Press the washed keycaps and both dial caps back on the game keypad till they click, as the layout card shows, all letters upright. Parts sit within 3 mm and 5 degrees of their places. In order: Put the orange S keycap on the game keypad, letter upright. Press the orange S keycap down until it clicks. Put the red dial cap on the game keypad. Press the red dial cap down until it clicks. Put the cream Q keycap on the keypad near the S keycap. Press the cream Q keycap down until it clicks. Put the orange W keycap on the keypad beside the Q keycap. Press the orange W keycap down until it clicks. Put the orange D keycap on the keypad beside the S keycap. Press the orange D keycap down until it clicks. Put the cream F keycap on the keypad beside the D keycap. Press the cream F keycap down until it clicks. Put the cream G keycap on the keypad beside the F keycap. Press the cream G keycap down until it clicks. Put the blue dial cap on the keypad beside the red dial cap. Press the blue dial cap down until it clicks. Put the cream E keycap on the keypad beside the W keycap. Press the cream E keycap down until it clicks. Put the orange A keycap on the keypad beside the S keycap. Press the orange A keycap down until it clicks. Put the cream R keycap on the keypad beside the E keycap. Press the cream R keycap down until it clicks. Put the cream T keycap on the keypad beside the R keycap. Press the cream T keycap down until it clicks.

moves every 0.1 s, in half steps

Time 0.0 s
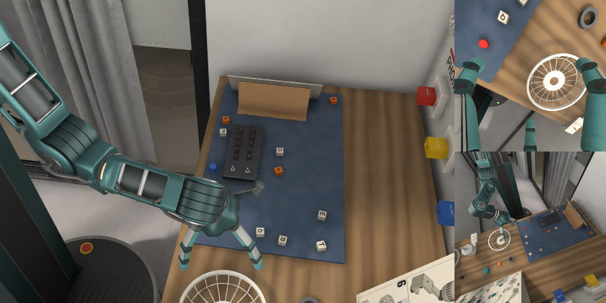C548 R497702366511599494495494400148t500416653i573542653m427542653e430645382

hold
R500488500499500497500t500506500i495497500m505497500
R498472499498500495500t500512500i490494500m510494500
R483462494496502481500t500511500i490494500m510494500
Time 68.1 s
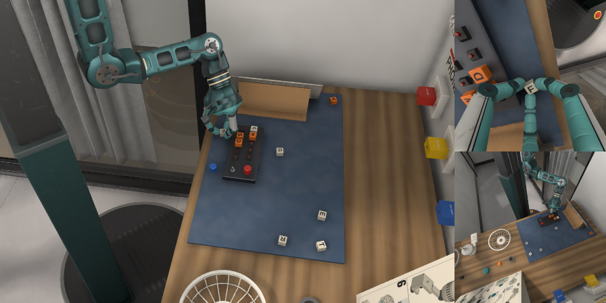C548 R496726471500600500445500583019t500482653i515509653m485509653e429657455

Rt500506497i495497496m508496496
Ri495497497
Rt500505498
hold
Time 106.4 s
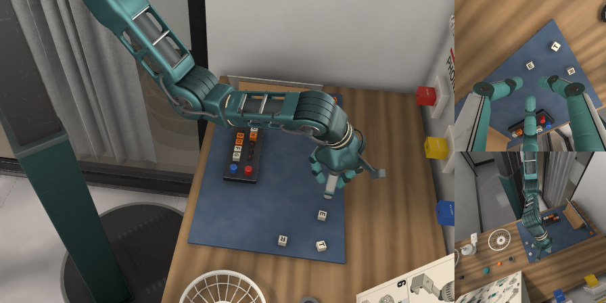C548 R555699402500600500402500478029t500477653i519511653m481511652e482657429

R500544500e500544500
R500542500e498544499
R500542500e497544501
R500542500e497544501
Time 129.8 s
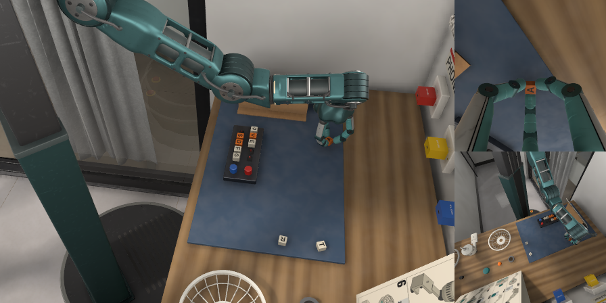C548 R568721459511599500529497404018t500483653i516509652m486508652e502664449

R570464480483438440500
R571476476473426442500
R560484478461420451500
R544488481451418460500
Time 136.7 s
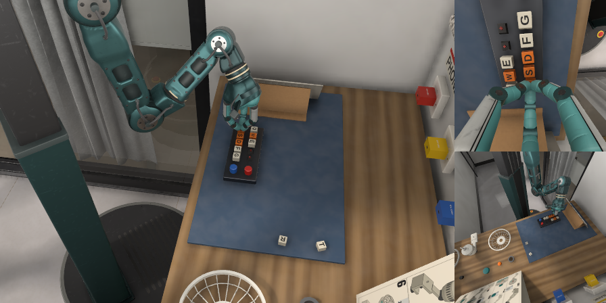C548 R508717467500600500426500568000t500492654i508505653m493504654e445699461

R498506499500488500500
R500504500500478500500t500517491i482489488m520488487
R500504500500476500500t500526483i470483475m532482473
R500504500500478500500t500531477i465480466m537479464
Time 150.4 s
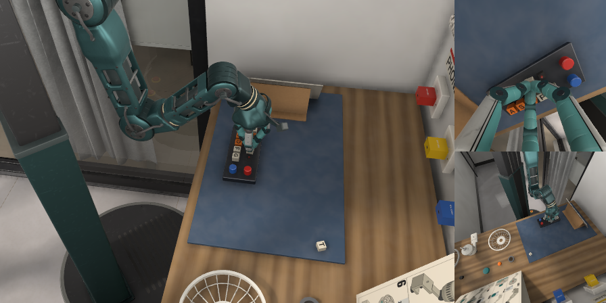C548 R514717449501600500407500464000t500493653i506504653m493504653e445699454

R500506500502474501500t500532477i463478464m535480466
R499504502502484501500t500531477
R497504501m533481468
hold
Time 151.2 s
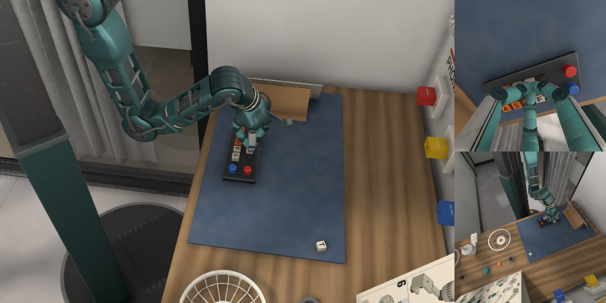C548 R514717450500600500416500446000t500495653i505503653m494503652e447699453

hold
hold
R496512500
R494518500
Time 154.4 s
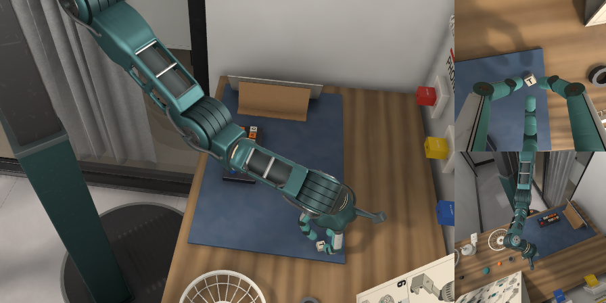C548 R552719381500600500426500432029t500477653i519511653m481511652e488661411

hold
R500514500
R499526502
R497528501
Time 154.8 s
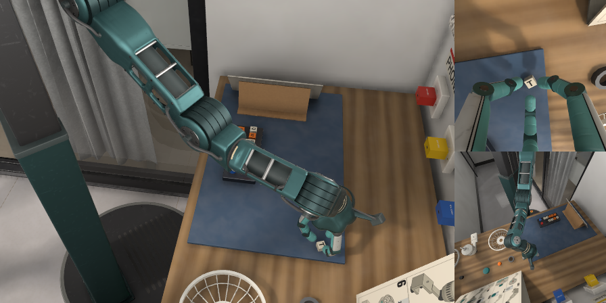C548 R552722381500600500426500432029t500477653i519511653m481511652e488661411

R499522502
R500516500
R500510500t500503500i497498500m502499500
Rt500505500i495497500m504498500
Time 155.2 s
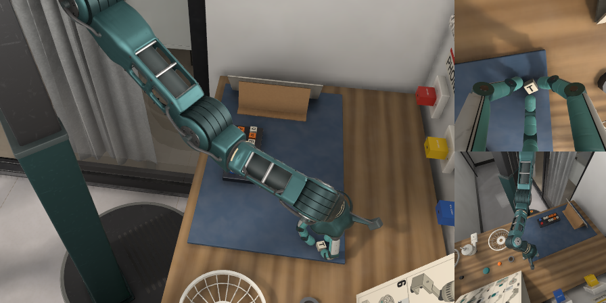C548 R552725382500600499426500432028t500478653i519511653m481511652e488661411

Rt500505500
Rt500505500i495497500m504498500
Rt500503500i495497500m504497500
Rt500503499i496498498m503498499
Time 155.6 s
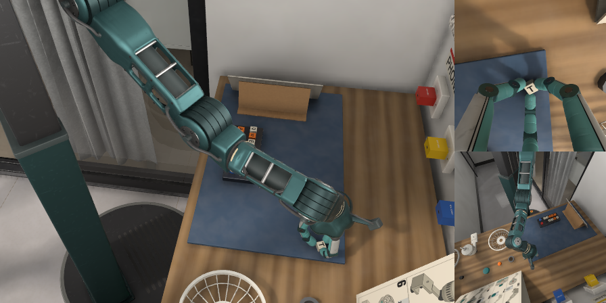C548 R552725381500600499426500432019t500482653i515508654m484509653e488661411

Rt500506497i492496495m507496496
Rt500507496i491495494m509495495
hold
Ri493496497
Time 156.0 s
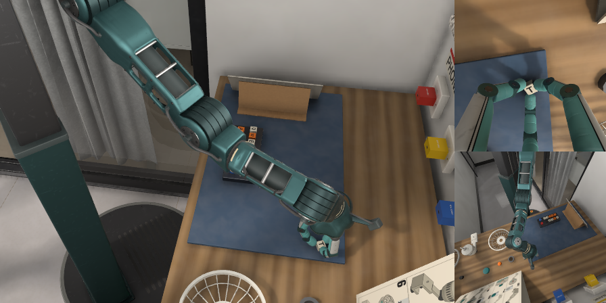C548 R552726382500600499426500432017t500483652i513508652m484509652e488661411

Rt500504498i496498498m506497497
hold
hold
R500486500501500498500
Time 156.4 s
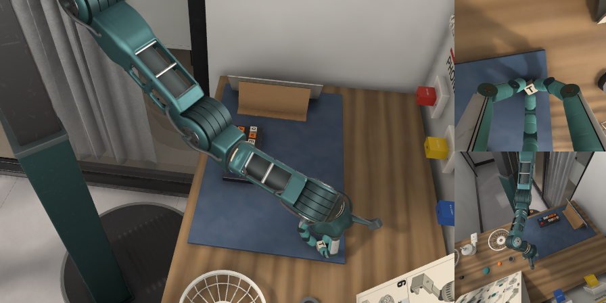C548 R552725382500600500426500432018t500483652i514508652m484509652e488661411

R499474502498500495500
R496470505492502486500
R491474512487502478500
R484476520484504470500t500505498i494497497m507495496
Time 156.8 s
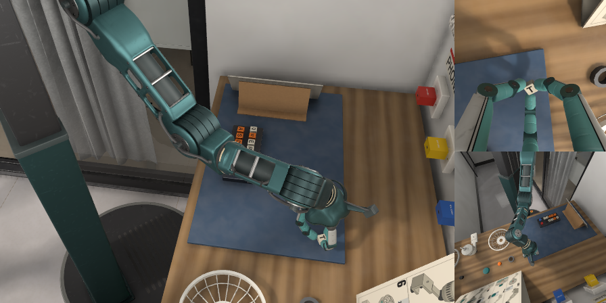C548 R552719383513599492426504433018t500483652i514508652m484509652e482671416

R478478528480506462500t500506498i493496497m508495496
R476482534480508458500m508495496
R465484551480510452500t500506497
R452486569481514443500m508495496
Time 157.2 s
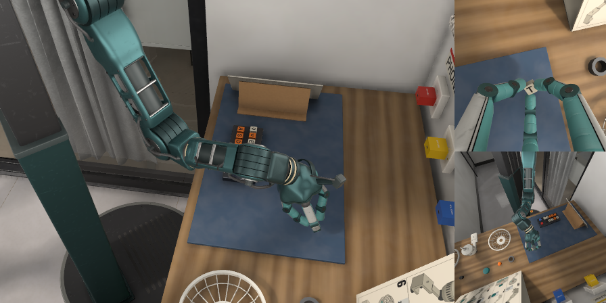C548 R546715392543587476425519436017t500483652i514508652m484509652e464690430

R441486587490516447500m508495496
R435488597505516464500
R434492603517514479500
R434496603522512487500
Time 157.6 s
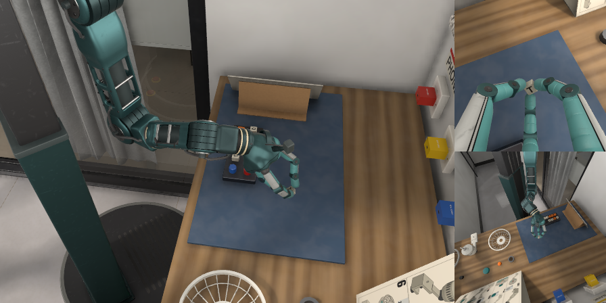C548 R533712413560576474426540447017t500483652i514508652m484509652e438700452

R435496601524510499500
R438496600527508513500
R445498592529506535500
R457502578531504559500m507494496
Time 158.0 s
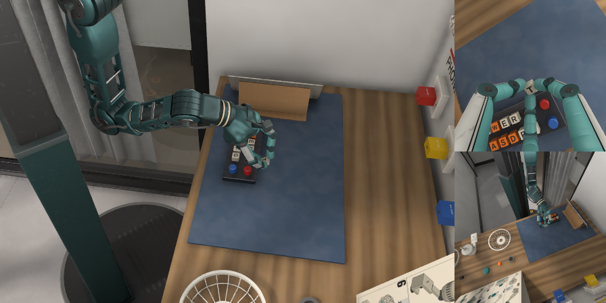C548 R521712432550585485419540458017t500483652i514508652m484509652e426700460

R469508559528506577500m507494496
R479514543523506584500m507494496
R488518530515504572500m507494496
R494518517508502546500m507494496
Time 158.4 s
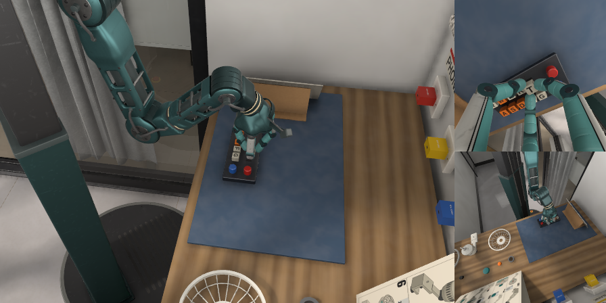C548 R514716443494600501406495465017t500483652i514508652m484509652e449698451

R495516507504500523500m507494496
Rm507494496
Rm507494496
Rm507494496
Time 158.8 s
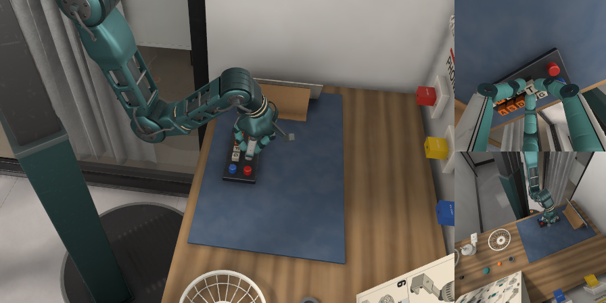C548 R513717444488599502407489465017t500483652i514508652m484509652e453697451

R503500499m507494496
Rm507494496
R500500500m507494496
R498506499m507494496
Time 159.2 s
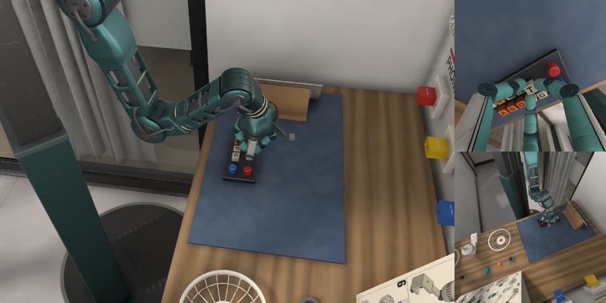C548 R514717444488599502407490465017t500483652i514508652m484509652e453697451

R498512499m507493496
R500514500m507493496
R500512500m507493496
R500508500m507493496
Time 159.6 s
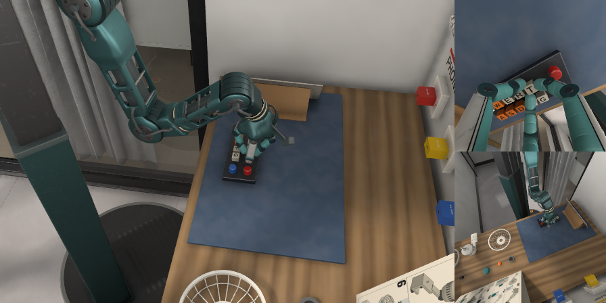C548 R513720443488599502407489465017t500483652i513508652m484509652e451698451

R500506500m507493496
Rm507493496
Rm507493496
Rm507493496
Rm507493496
Rt500504499i495497498m506495497
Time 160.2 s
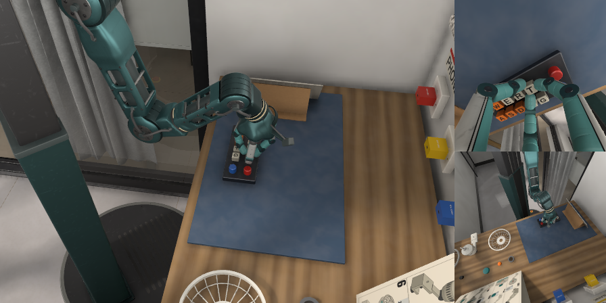C548 R513720444488599502407490465017t500483652i513508652m484509652e451698451

Rt500501499i498499499m502498499
R500500500t500499500i501500500m499500500
Rt500499500i501501500m499501500
Rt500498500i502501500m499501500
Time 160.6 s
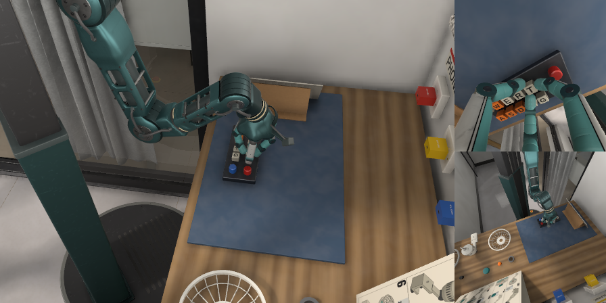C548 R513720444488599502407490465020t500482652i514508652m483510652e451698451

Rt500497500i502501500m498501500
Rt500497500i503502500m498501500
Ri502501500
Rm498501500
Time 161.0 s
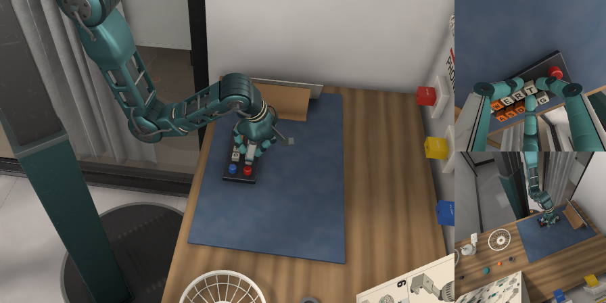C548 R513720443488599502407490465025t500479652i517510652m482511652e451698451

hold
Rm498501500
R500496500m498501500
R500490500499500497500m498501500
R496484500499500487500
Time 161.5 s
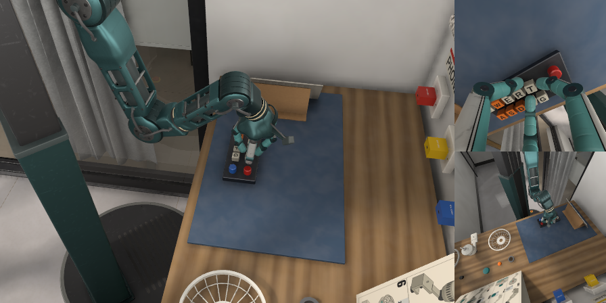C548 R514719443490599501407491465027t500479652i517510652m480512652e451698451

R493482502498500478500i502501500
R493488502496500481500t500499500m501500500
Ri502501500
hold
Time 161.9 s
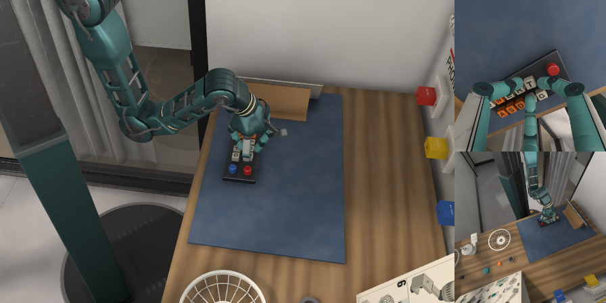C548 R513717444501600500406500465028t500478652i519511652m480511652e445699453

R503500499
Rt500502500i498499500m501499500
R500500500502508501500t500504500i496498500m503498500
R500500500502516501500
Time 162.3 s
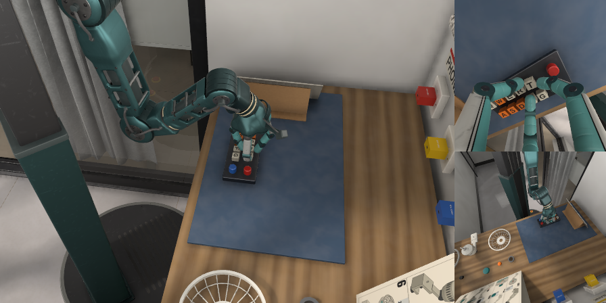C548 R513717444500600500406500467025t500479652i518510652m481511652e446699452

R500500500500512500500t500504500i496498500m503498500
Rt500504500i496497500m503498500
Rt500504500i496498500
Rt500504501i496497500m503498501
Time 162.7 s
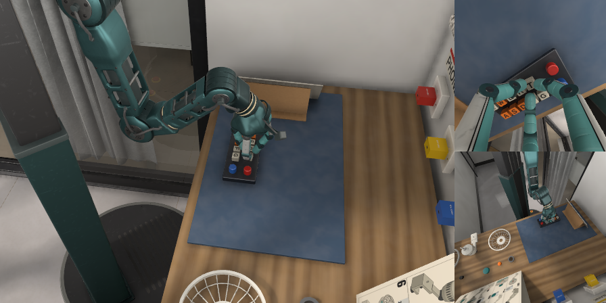C548 R513717444500600500404500472015t500485652i513507653m485509652e445699453

Rt500504501i495497500m503498501
Rt500505500m504498500
Rt500506500i495497500m505497500
Rt500506500i495497500m505497500
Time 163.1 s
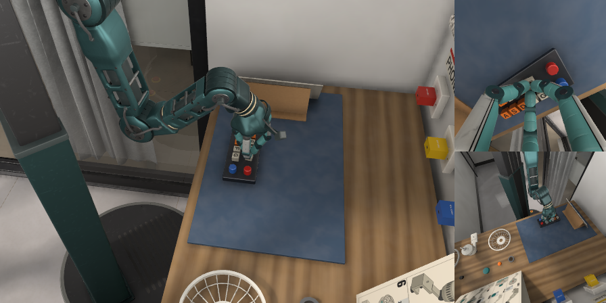C548 R513717444500600500404500472004t500491653i508505653m489506653e445699453

Rt500505500i495497500m505497500
Rt500504499m505497499
R500504500i496498498m502499499
R500508500t500507497i493496496m506497497
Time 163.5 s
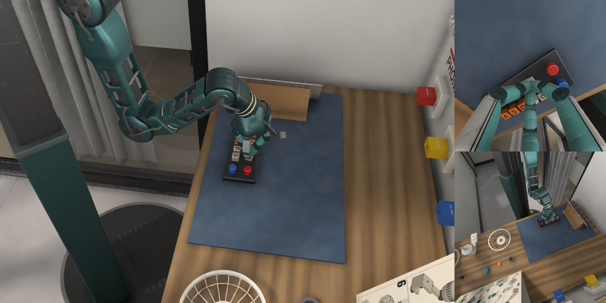C548 R513717443500600500404500472000t500492654i507504654m492505653e445699453

R499506502500492500500
R499506502500482500500t500511494i487493492m511493493
R500506500499478502500t500521487i474485480m524486482
R500504500499480502500t500531478i464479465m534480468
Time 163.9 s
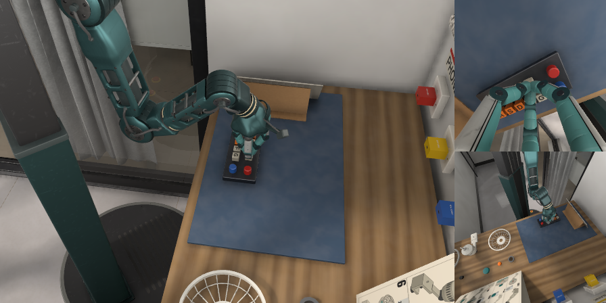C548 R513717443500600500408500461000t500494653i506503653m494504652e446699452

R499504502500488500500t500531477i463479464m534480467
hold
hold
hold
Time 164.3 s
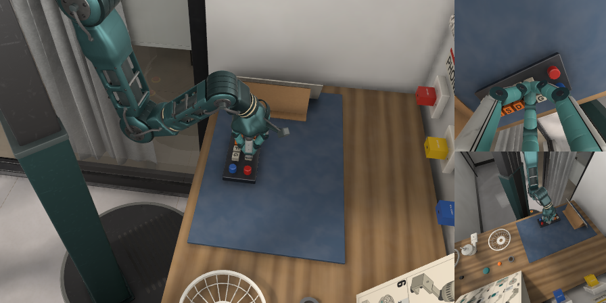C548 R513717444501600500409500458000t500494653i505503653m494503652e446699452

R498510499
R496518500
R494522500
R493526502
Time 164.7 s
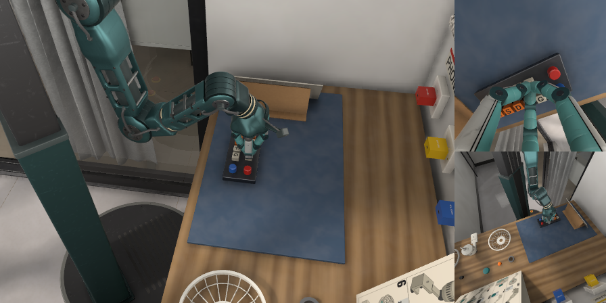C548 R513718444502600500409502458000t500494652i505503652m494503652e445699452

R493526502500500504500
Ri464479465
Rm533481468
hold
R493522502
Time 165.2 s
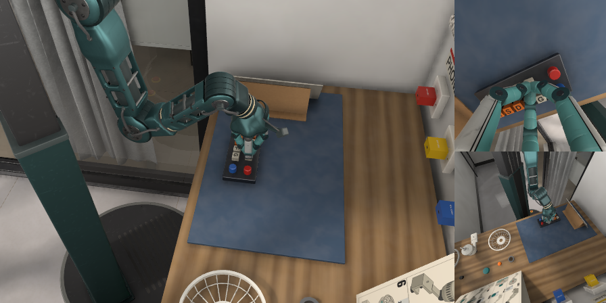C548 R513718444502600500409502458000t500494652i505503652m494503652e445699452

R497502501
R500478500t500529478i465480466m533481469
R500462500t500518486i476486478m522487480
R494462500t500494497i501500495m499501496
